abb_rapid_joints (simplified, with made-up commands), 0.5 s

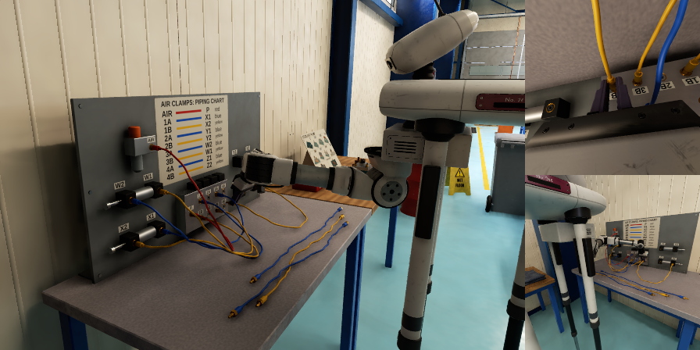R joints -30 98 97 96 -69 -72 -72, 861 -152 962, 50 2 -87, -2 100 2, 14. Torso joints 674. Base. Camera 63 1070 1443, 46 -85 -24, -88 -48 1
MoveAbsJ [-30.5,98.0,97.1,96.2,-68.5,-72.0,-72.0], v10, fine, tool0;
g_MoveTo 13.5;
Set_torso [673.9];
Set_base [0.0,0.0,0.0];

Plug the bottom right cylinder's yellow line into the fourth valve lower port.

MoveAbsJ [-30.5,96.7,98.7,95.9,-67.0,-70.1,-71.4], v50, fine, tool0;
g_MoveTo 0.3;
Set_torso [671.9];
Set_base [0.2,-0.1,0.0];
